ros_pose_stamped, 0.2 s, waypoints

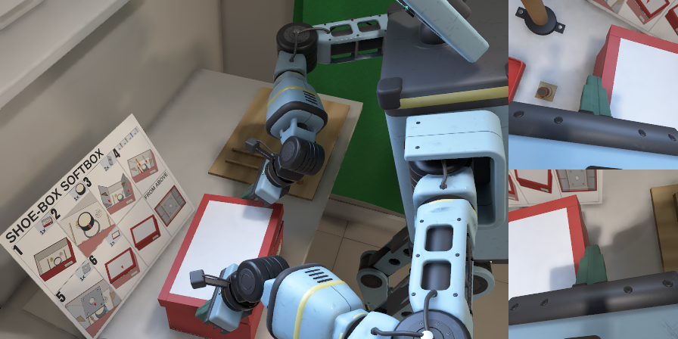R 412 128 137, 59 -8 -80, -3 -100 7, 0. L 420 432 123, 58 -5 -82, -1 -100 5, 0. Base. Camera 194 947 1027, 17 -71 -69, -97 -24 0
right_pose: {position: {x: 0.4124, y: 0.1283, z: 0.1374}, orientation: {x: 0.950, y: -0.003, z: 0.311, w: 0.040}}
right_gripper: {position: 0.0000}
left_pose: {position: {x: 0.4198, y: 0.4321, z: 0.1226}, orientation: {x: 0.953, y: 0.003, z: 0.302, w: 0.028}}
left_gripper: {position: 0.0000}
base: {forward: 0.0000, left: 0.0000, turn_left: 0.000}

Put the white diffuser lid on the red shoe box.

right_pose: {position: {x: 0.4085, y: 0.1273, z: 0.1294}, orientation: {x: 0.951, y: -0.008, z: 0.310, w: 0.022}}
right_gripper: {position: 0.0004}
left_pose: {position: {x: 0.4183, y: 0.4214, z: 0.1246}, orientation: {x: 0.952, y: -0.005, z: 0.304, w: 0.019}}
base: {forward: -0.0001, left: 0.0005, turn_left: 0.000}
